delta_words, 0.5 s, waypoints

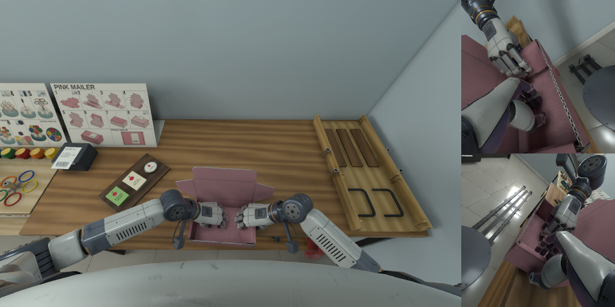R 73 710 177, -7 100 0, -100 -7 7, 42, tips 16 22 124, 21 78 125, 4 79 125, -12 77 121, -28 77 109. L -66 730 189, -1 100 0, -100 -1 -7, 20, tips 16 -33 123, 21 -68 124, 4 -67 125, -12 -69 121, -28 -71 110. Base. Head 0 54. Camera 1527, 0 81 58, 100 0 0

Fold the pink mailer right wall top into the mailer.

R right 2 down 3 away 1 tipright 1 close 10t500505500i499493500m500495500r500499500l500496500 L down 1 away 1 tipaway 0 open 10t499508501i500500501m500497501r500501500l500500500 B500500500 E499500
